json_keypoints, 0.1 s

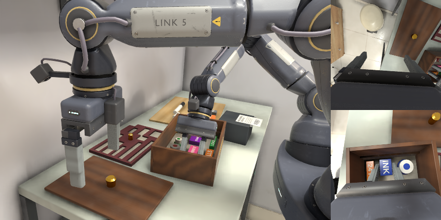R 437 103 36, 4 53 -85, 100 -5 1, 36. L 562 379 177, 0 0 -100, 0 -100 0, 110. Base. Camera 361 717 416, 23 -91 -35, -96 -26 5
{"right": {"points": [432.8, 38.5, 137.6, 409.0, 103.9, 35.9, 465.3, 101.1, 36.5]}, "left": {"points": [562.2, 378.7, 296.7, 562.1, 313.5, 176.8, 562.1, 443.5, 176.6]}, "base": [0.0, 0.0, 0.000]}

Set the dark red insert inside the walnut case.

{"right": {"points": [433.5, 38.2, 162.9, 407.6, 103.6, 61.1, 467.9, 100.6, 61.8]}, "left": {"points": [562.1, 378.6, 296.7, 562.1, 313.5, 176.7, 562.2, 443.5, 176.6]}, "base": [-0.2, 0.1, 0.000]}
